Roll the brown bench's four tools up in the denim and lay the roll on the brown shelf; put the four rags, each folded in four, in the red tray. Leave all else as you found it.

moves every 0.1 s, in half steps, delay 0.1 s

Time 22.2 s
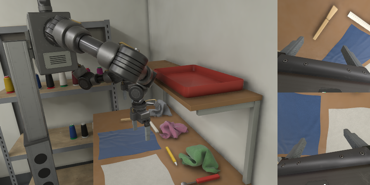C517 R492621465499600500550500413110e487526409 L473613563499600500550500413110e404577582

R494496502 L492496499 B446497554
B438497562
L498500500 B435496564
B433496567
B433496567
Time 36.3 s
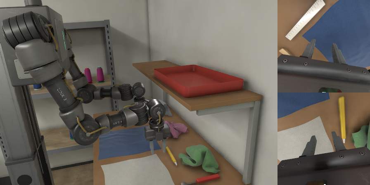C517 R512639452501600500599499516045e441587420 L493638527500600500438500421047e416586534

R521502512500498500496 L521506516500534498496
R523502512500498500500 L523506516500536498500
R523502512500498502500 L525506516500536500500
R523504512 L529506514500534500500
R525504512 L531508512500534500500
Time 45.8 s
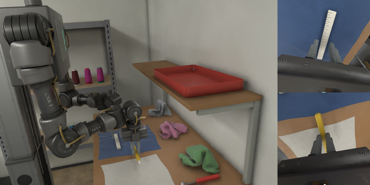C517 R486639452501600500598499521013e423591409 L458642499500600500403500476031e388592532

L515488539500476500500
L518492550500470500500
L520492554500466500500
L519492560502462500500
L521494562502460500503
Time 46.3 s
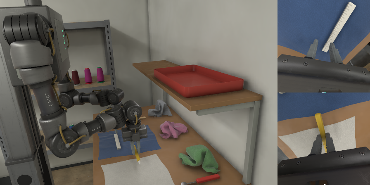C517 R486639452501600500598499521013e423591409 L462639510500600499411500454033e389592533

L523496566500460500500
L521498564500462500500
L519498560500462500500
L518498558502464500500
L516500553502466500500
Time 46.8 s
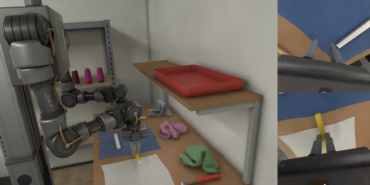C517 R486639452501600500598499521013e423591409 L468638526500600499433499426036e391591536

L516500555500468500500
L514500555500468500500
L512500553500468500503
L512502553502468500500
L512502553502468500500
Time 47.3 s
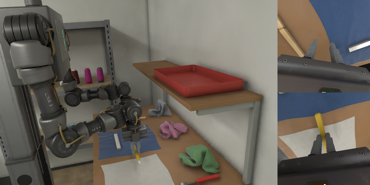C517 R486639452501600500598499521013e423591409 L472638540499600499458499409037e395591539

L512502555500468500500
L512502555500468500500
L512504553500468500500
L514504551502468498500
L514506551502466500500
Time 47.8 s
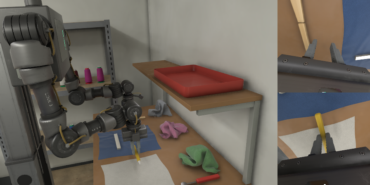C517 R486639452501600500598499521013e423591409 L475639554499600499485499401039e399590542

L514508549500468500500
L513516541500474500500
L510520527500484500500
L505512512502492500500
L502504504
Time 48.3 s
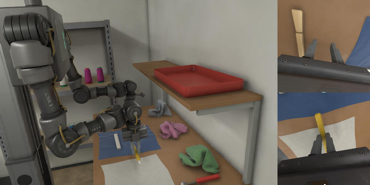C517 R486639453501600500598499521013e423591409 L478642565500600499510499401039e404589544

hold
hold
L493496510500498500500
L486492523
L479492537500496500500
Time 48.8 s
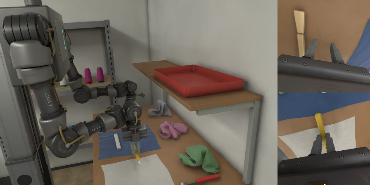C517 R486639452501600500598499521013e423591409 L478643567500600500512500401039e404589545

L477494544500494500500
L474498550500492500500
L474502550500494500500
L479506539500496500500
L486506527500496500500
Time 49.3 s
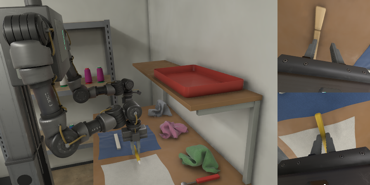C517 R486639452501600500598499521013e423591409 L472642578500600500517500401039e402589547

L493504513
hold
hold
L500504500
L500510500
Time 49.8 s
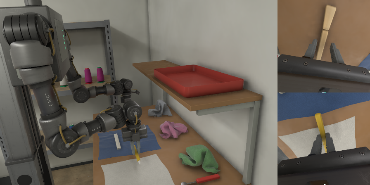C517 R486639452501600500598499521013e423591409 L470643582500600500519500402039e401589548

L500516500
L500518500
L500516500
L500512500
hold
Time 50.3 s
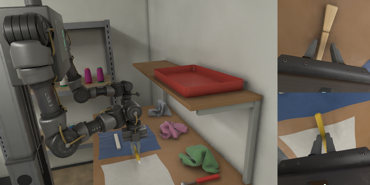C517 R486639452501600500598499521013e423591409 L470647582500600500519500402039e402589547

hold
hold
L500500500500500500495
hold
L500500500500500500495
hold
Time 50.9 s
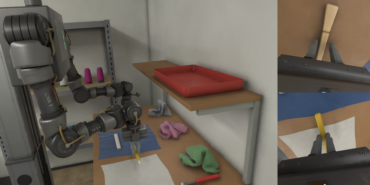C517 R486639452501600500598499521013e423591409 L470647582500600500519500402034e402589546

L500500500500500500495
hold
L500498500500500500495
hold
L500500500500500500495
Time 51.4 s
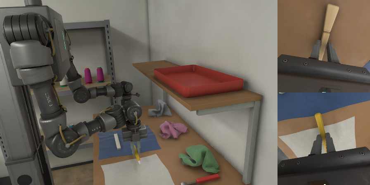C517 R486639452501600500598499521013e423591409 L470647582500600500519500402020e402589546

hold
L500500500500500500495
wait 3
L498484498
L494470496
R500500500500500500505 L493472489500504500500
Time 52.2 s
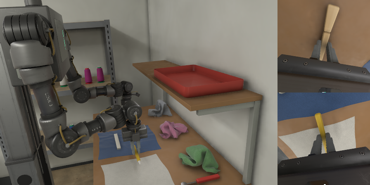C517 R486639452501600500598499521013e423591409 L470646582500600500519500402017e402589547

L491484481500510500500
L494490471500516500500
L497490464500520500500
L496492454500526500500
L496492448500532500500
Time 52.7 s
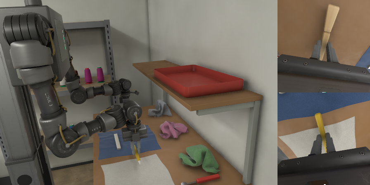C517 R486639453501600500598499521013e423591409 L469641576500600500508500400017e398590546

L496494444498536500500
L496496442498538500500
L497498440500538500500
L497498438500538500500
L497498440500536500500
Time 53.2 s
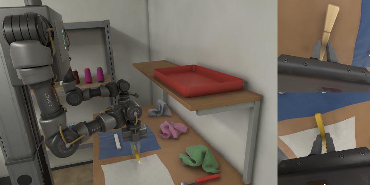C517 R486639452501600500598499521013e423591409 L468640561500600500477500403017e393591542

L498498442498536500500
L496500444498534500500
L496500448500530500500
L496500448500530500500
L496500448500530500500
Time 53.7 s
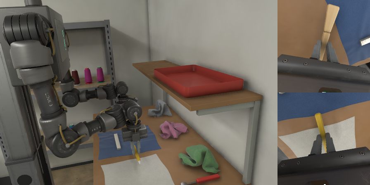C517 R486639452501600500598499521013e423591409 L467640548500600500450500413017e390592538

L496500448498530500500
L498500448498530500500
L496500446498530500500
L496502446500530500500
L496502448500530500500
